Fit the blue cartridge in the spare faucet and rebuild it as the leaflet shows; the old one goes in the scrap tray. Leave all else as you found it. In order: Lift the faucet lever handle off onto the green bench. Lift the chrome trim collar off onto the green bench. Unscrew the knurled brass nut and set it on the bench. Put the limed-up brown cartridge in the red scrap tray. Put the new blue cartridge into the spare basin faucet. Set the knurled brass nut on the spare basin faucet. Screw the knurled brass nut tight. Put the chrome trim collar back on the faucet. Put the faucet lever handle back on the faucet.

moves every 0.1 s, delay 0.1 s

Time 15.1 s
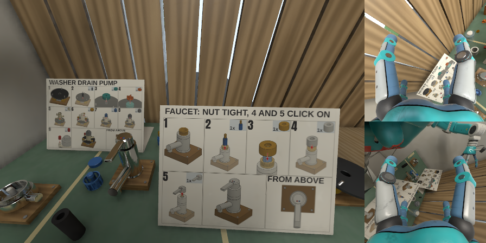C532 R543458276410542509500481598126t500427623i572500623m500572623r428500623e622492238 L434449346538549578591497458126t500573623i573500623m500427623r427500623e360463279

hold
L505505502497495493500t500497500i497500500m500503500r503500500
L512514505493490486500t500489500i489500500m500511500r511500500
L519526509491485483500t500488500i488500500m500512500r512500500e505494508
L524537512490483483500t500490500i489500500m500511500r511500500e514504523
L526546512490482486500t500493500i489500500m500511500r511500500e520522536
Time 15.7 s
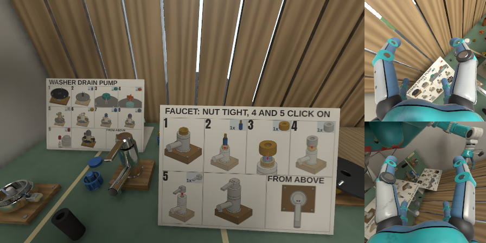C532 R543458276410542509500481598126t500427623i572500623m500572623r428500623e622492239 L440458349534550579594476475110t500562623i562500624m500438624r438500624e363462283

L524551510491481489500t500494500i489500500m500511500r511500500
L519554504493482490500t500495500i489500500m500511500r511500500
L514556497495484491500t500495500i489500500m500511500r511500500
L508557488495487490500t500493500i489500500m500511500r511500500
L504555481494489489500t500492500i490500500m500510500r510500500
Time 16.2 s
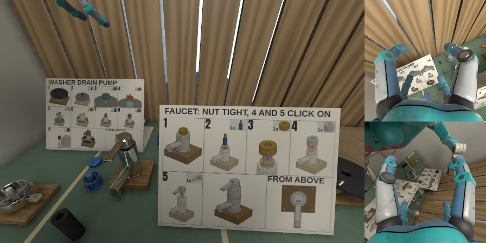C532 R543458276410542509500481598126t500427623i572500623m500572623r428500623e622492239 L451488352519557580590457509086t500553624i547500623m500453623r453500623e372481296

L503551476486490491500t500491500i495500500m500505500r505500500
L504546473477492494500t500491500i497500500m500503500r503500500
L505540475472494498500t500496500
L505534477469495500500t500493499i485500497m500515497r515500497
L506531478469495502500t500497500i499500500m500501500r501500500
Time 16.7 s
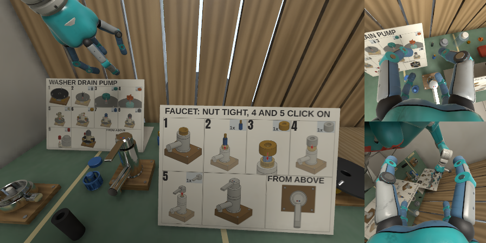C532 R543458276410542509500481598126t500427623i572500623m500572623r428500623e622492239 L453514339515580558581457539068t500542624i539500623m500461623r461500624e377492298

L508530478469495504500t500491499i490500498m500510498r510500498e519499516
L510532478470495506500t500499500i506500501m500494501r494500501e519495517
L510535478472495507500t500501500e519498515
L510536480478496505500e516508509
L508533484486496503500
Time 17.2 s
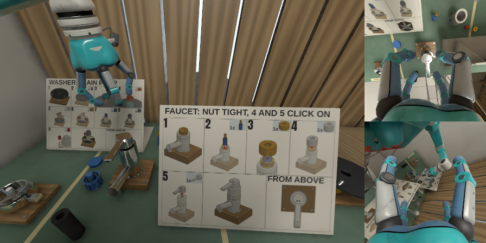C532 R543458276410542509500481598126t500427623i572500623m500572623r428500623e622492238 L457534326503600509578493562060t500537623i536500623m500464623r464500623e387494305

L505527490494497502500
L502520496
L500511499
hold
L500499499
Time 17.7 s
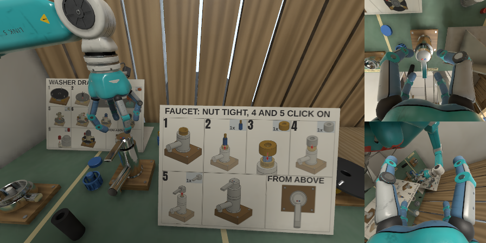C532 R543458276410542509500481598126t500427623i572500623m500572623r428500623e622492239 L459545322500600500576500565063t500538623i538500623m500462623r462500623e389499304

hold
hold
hold
L499498499
L499497499
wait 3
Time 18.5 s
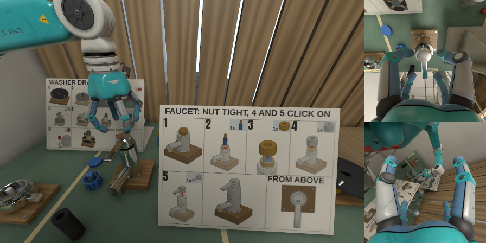C532 R543458276410542509500481598126t500427623i572500623m500572623r428500623e622492239 L459545322500600500576500565063t500538623i538500623m500462623r462500623e389499304

L499509499499499500500
L499521499
L498526499500498500500
L498524500500498500500
L499518499
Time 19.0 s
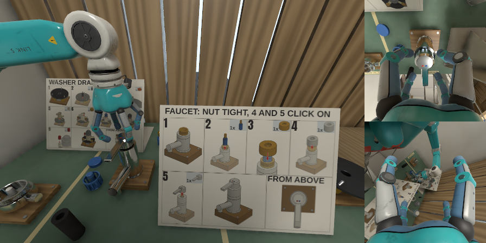C532 R543458276410542509500481598126t500427623i572500623m500572623r428500623e622492239 L458555322500600500575501567063t500538623i538500623m500462623r462500623e389503302

L499512499
L499506499
hold
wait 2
Lt500495500i495500500m500505500r505500500
hold
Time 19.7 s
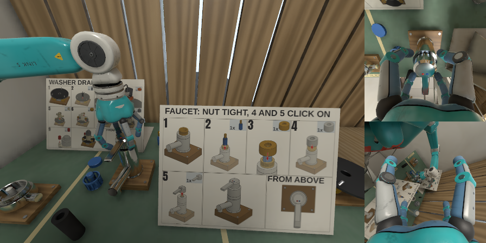C532 R543458276410542509500481598126t500427623i572500623m500572623r428500623e622492239 L458559322500600500574501567062t500538623i538500623m500462623r462500623e389505301

Lt500495500i495500500m500505500r505500500
Lt500495500i495500500m500505500r505500500
Lt500495500i495500500m500505500r505500500
Lt500495500i495500500m500505500r505500500
Lt500495500i495500500m500505500r505500500
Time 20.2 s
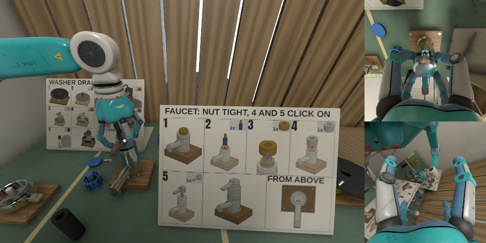C532 R543458276410542509500481598126t500427623i572500623m500572623r428500623e622492239 L458559322500600500574501567046t500529623i530500623m500470623r470500623e389505301

Lt500495500i495500500m500505500r505500500
Lt500495500i495500500m500505500r505500500
Lt500497500i495500500m500505500r505500500
Lt500500499i499500500m500501500r503500500
Lt500486494i480500491m500520491r520500491
Lt500473485i464500477m500536477r536500477
Lt500465476i455500462m500545462r544500462
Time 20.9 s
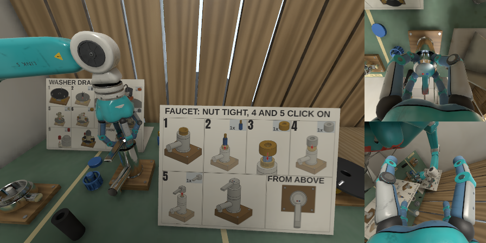C532 R543458276410542509500481598126t500427623i572500623m500572623r428500623e622492239 L458559322500600500574501567035t500524623i524500623m500476623r476500623e389505301

Li456500464m500544464r543500464
Lt500467477
L500495499
L500491499t500468478
L500484499
L499477499
L497477500
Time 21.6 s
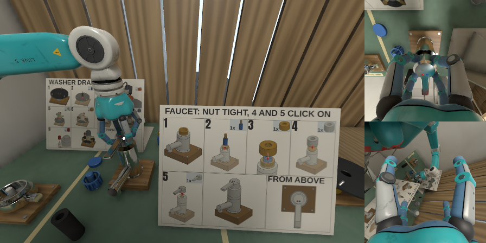C532 R543458276410542509500481598126t500427623i572500623m500572623r428500623e622492239 L458555322500600500575501567033t500523622i524500622m500476622r477500622e388502302

L493481503500501500500
L483488505500503500500
L471493509500505500500
L458500511500508500500
L449506513500511500500
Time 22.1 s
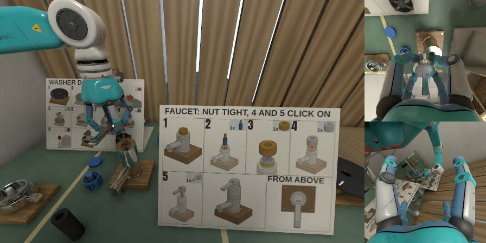C532 R543458276410542509500481598126t500427623i572500623m500572623r428500623e622492239 L448548325500600500578500563033t500523622i524500622m500476622r477500622e379495298

L444512512500514500500
L443517510499516500500
L444521509500517500500
L445523508500517499500
L445525507500518499500
